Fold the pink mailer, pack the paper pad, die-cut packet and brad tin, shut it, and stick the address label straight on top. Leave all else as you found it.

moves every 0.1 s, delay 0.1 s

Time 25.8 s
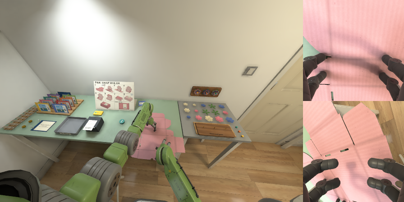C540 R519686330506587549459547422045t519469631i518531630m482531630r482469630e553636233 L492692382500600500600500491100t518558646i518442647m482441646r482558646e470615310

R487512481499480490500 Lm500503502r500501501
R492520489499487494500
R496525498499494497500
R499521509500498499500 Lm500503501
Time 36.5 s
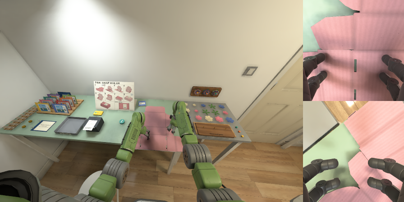C540 R546681373500600500436500423046t519469631i518531630m482531630r482469630e548617296 L478692363500600507600500491100t518558646i518442647m482442646r482558646e460633284

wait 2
Lm500501500
R500501500 Lr500504502
hold
R500501501 Lr500504502
R500501501 Lm500500501
R500504501
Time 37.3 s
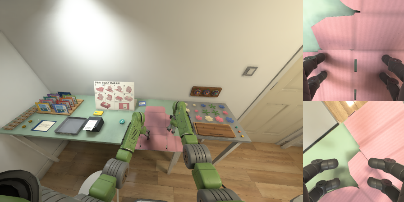C540 R546681372500600500436500423046t519469631i518531630m482531630r482469630e548617296 L478692363501600507600500491100t518558646i518442647m482442646r482558646e460633284

R500510502
R499519503500499500500
R499527503
R496528499500499500500
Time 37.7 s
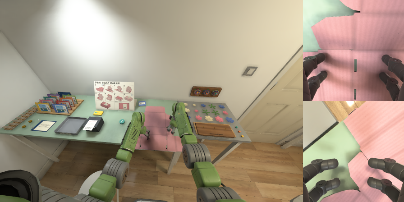C540 R546685373500600500436500423046t519469631i518531630m482531630r482469630e548618297 L478692363501600507600500491100t518558646i518442647m482442647r482558647e460633284

R493522494
R491511488
R491499483
R489488482 Lr500504501
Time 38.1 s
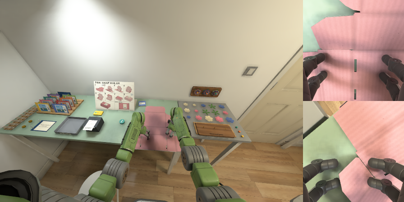C540 R543694370500600500437500422046t519469631i518531630m482531630r482469630e547622294 L478692363501600507600500491100t518558646i518442647m482442647r482558647e460633284

R485481482501500500500
R480481486503500500500 Lm500501501
R473486491506500500500r500502499
R468494497509499500500r500503499 Lr500505500
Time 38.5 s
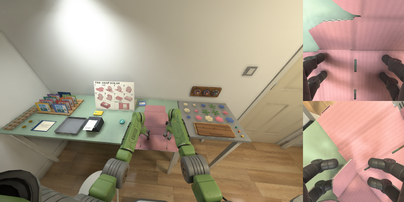C540 R537687363500600503437503423046t519469631i518531630m482531630r482467631e544625285 L478692363501600507600500491100t518558646i518442647m482442647r482558647e460633284

R467504503510499499500
R471512507510500499500
R477517510509500500500
R485517510507500500500r500502500
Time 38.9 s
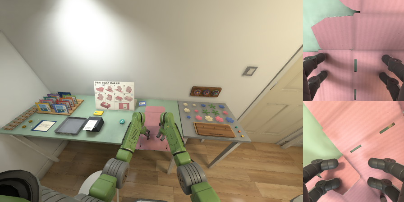C540 R523687364502598517437515424046t519469631i518531630m482531630r482469630e540629279 L478692363500600507600501491100t518558646i518442647m482442647r482558646e460633284

R491514508504500500500 Lr500504501
R498505503
R504493496497500501500
R509480489492500501500r500499500
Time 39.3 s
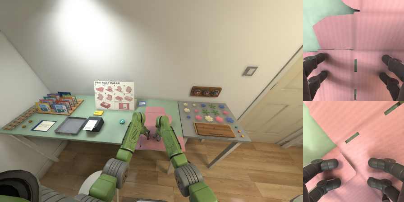C540 R519692367502597524437520425046t519469631i518531630m482531630r482471630e539631278 L478692363500600507600501491100t518558646i518442647m482442647r482558646e460633284

R513469483487499501500
R515469475486497501500r500499501 Lm500500499
R516476467489494500500 Lm500500499
R517487459494490499500r500499500
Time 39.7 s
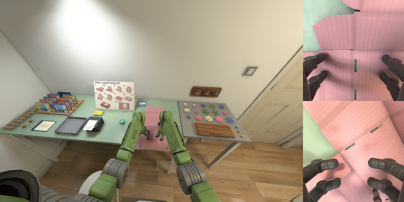C540 R524681359500600510438508422046t519469631i518531630m482531630r482470630e541627279 L478692363500600507600501491100t518558646i518442647m482442647r482558646e460633284

R517497453499486499500 Lm500500501r500503502
R518503449503484498500
R519505448504484498500
R518506449504483498500
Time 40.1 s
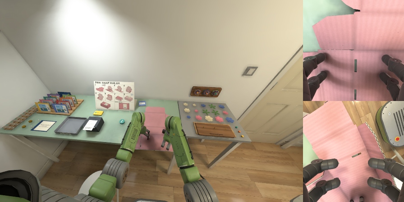C540 R531678339500600508454508411046t519469631i518531630m482531630r482469630e545630260 L478692363501600507600500491100t518558646i518442647m482442646r482558646e460633284

R517507449504483497500
R517507450504484497500
R517506451504484497500
R515505459504487497500
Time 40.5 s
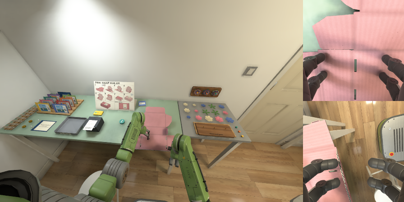C540 R538680318501599516477516404046t519469631i518531630m482531630r482469630e550632233 L478692363501600507600500491100t518558646i518442647m482442647r482558647e460633285

R511504470503491497500e505499461
R506503483501494498500e503503478
R502502494e501504493 Le503498495
Re500500499 Lr500504501e502496494
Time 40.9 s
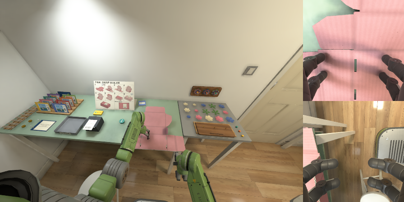C540 R542680304502598522493522403046t519469631i518531630m482531630r482469630e553629216 L478690364501600508600500491100t518558646i518442647m482442647r482558647e460632285

hold
hold
R501507504
R501515508
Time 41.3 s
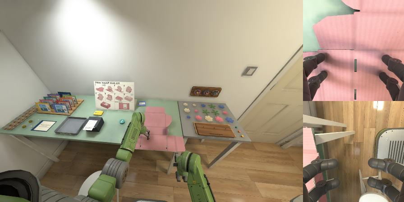C540 R543681303502598521493521403046t519469631i518531630m482531630r482469630e553631215 L478692363501600507600500491100t518558646i518442647m482442647r482558647e460632285

R501524513 Lr500504500
R501528517
R501522523
R501511529 Lr500503501
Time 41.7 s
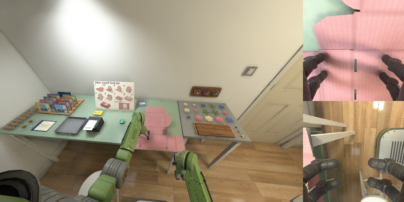C540 R543690308502598521493521402046t519469631i518531630m482531630r482469630e552634219 L478692363500600507600500491100t518558646i518442647m482442647r482558646e460632285

R499498534
R495489536 L500516496
R488486535
R481488531
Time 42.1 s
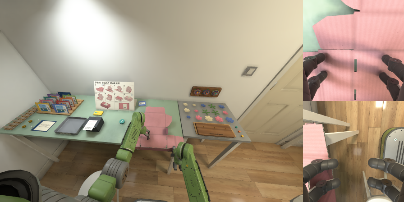C540 R542691321502598521493521402046t519469631i518531630m482531630r482470630e550637232 L478692363500600507600501491100t518558646i518442647m482442647r482558646e460632285

R473492521
R465496511r500496501
R465503498r500496501
R468508488
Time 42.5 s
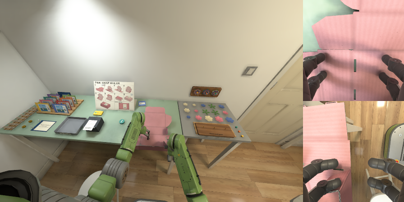C540 R531687330502598521493521403046t519469631i518531630m482531630r482470630e548637243 L478692363500600507600500491100t518558646i518442647m482441647r482557646e460632284

R477508486 Lm500502500
R488506490
R498502503 Lm500501501
R505497516r500501500 Lm500501501r500503502
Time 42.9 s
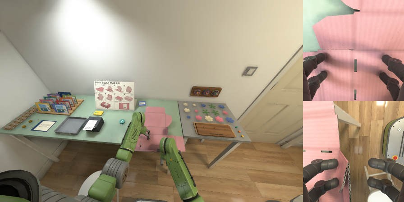C540 R522690325502598521493521403046t519469631i518531630m482531630r482467631e549638241 L478692363500600507600500491100t518558646i518442647m482442646r482558646e460632285

R510491528r500502500
R513485533
R514473524
R513464510500502500500
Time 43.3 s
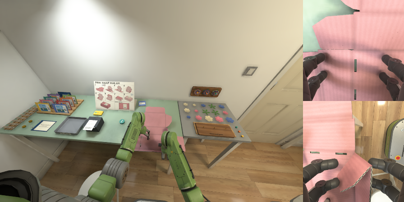C540 R525686335501598521493521402046t519469631i518531630m482531631r482468631e546636249 L478692363500600507600500491100t518558646i518442647m482442647r482558647e460632284

R510467503499508502500
R506476502498516503500m500499500
R503488506497525505500
R501498510496531506500
